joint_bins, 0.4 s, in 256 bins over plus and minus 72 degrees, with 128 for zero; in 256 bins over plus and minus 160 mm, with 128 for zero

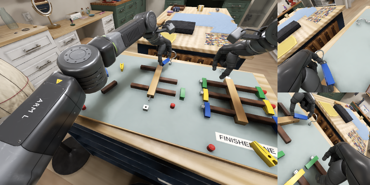R joints 103 53 -70 100 74 -82 35, 570 -246 118, 0 -1 -100, 98 18 0, 24, tips 15 20 124, 15 74 125, 6 43 75, -10 40 66, -21 39 60. L joints 108 -3 -93 24 112 -60 -6, 712 -46 75, -11 -17 -98, -83 56 -1, 39, tips 15 -10 124, 15 -83 126, 7 -45 63, -10 -43 56, -22 -42 51. Torso joints 187. Base. Camera 159 10 390, 69 11 -72, 14 -99 -2

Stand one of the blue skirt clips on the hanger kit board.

128 128 128 128 128 128 128 64 128 128 128 128 128 128 128 128 128 128 128 128 128 128 128 126 131 122 153 120 153 188 63 128 128 128 128 128 128 128 128 128 128 128 128 128 128 128 128 128 128 128
